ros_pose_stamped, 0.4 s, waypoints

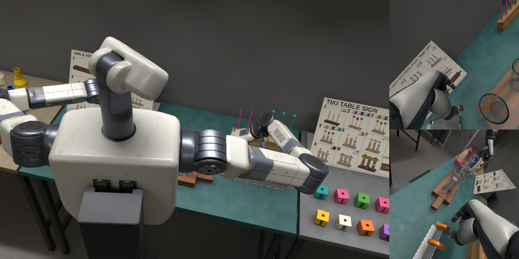R 434 -386 137, 0 0 -100, 21 98 0, 9, tips 15 30 124, 15 65 126, 7 43 74, -10 40 66, -22 39 60. L 549 103 208, -2 0 -100, -88 47 2, 27, tips 15 -17 125, 15 -76 126, 6 -43 74, -10 -40 66, -22 -39 59. Base. Camera -574 -132 1281, 70 -5 -71, 0 -100 7
right_pose: {position: {x: 0.4340, y: -0.3864, z: 0.1371}, orientation: {x: 0.106, y: 0.994, z: -0.001, w: 0.002}}
right_gripper: {position: 0.0090}
right_thumb: {thumb_x: 0.0150, thumb_y: 0.0298, thumb_z: 0.1245}
right_index: {index_x: 0.0149, index_y: 0.0646, index_z: 0.1258}
right_middle: {middle_x: 0.0065, middle_y: 0.0431, middle_z: 0.0744}
right_ring: {ring_x: -0.0098, ring_y: 0.0404, ring_z: 0.0659}
right_little: {little_x: -0.0215, little_y: 0.0392, little_z: 0.0596}
left_pose: {position: {x: 0.5493, y: 0.1030, z: 0.2078}, orientation: {x: 0.516, y: -0.856, z: -0.005, w: 0.006}}
left_gripper: {position: 0.0274}
left_thumb: {thumb_x: 0.0148, thumb_y: -0.0175, thumb_z: 0.1247}
left_index: {index_x: 0.0147, index_y: -0.0764, index_z: 0.1258}
left_middle: {middle_x: 0.0064, middle_y: -0.0433, middle_z: 0.0738}
left_ring: {ring_x: -0.0099, ring_y: -0.0401, ring_z: 0.0657}
left_little: {little_x: -0.0216, little_y: -0.0386, little_z: 0.0593}
base: {forward: 0.0000, left: 0.0000, turn_left: 0.000}

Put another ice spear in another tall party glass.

right_pose: {position: {x: 0.4341, y: -0.3863, z: 0.1370}, orientation: {x: 0.106, y: 0.994, z: -0.001, w: 0.001}}
right_gripper: {position: 0.0094}
right_thumb: {thumb_x: 0.0150, thumb_y: 0.0291, thumb_z: 0.1248}
right_index: {index_x: 0.0147, index_y: 0.0646, index_z: 0.1258}
right_middle: {middle_x: 0.0065, middle_y: 0.0432, middle_z: 0.0746}
right_ring: {ring_x: -0.0098, ring_y: 0.0404, ring_z: 0.0660}
right_little: {little_x: -0.0213, little_y: 0.0392, little_z: 0.0597}
left_pose: {position: {x: 0.6229, y: 0.2536, z: 0.2054}, orientation: {x: 0.459, y: -0.889, z: -0.003, w: -0.001}}
left_gripper: {position: 0.0282}
left_thumb: {thumb_x: 0.0148, thumb_y: -0.0176, thumb_z: 0.1247}
left_index: {index_x: 0.0147, index_y: -0.0763, index_z: 0.1258}
left_middle: {middle_x: 0.0064, middle_y: -0.0440, middle_z: 0.0736}
left_ring: {ring_x: -0.0101, ring_y: -0.0401, ring_z: 0.0651}
left_little: {little_x: -0.0213, little_y: -0.0384, little_z: 0.0593}
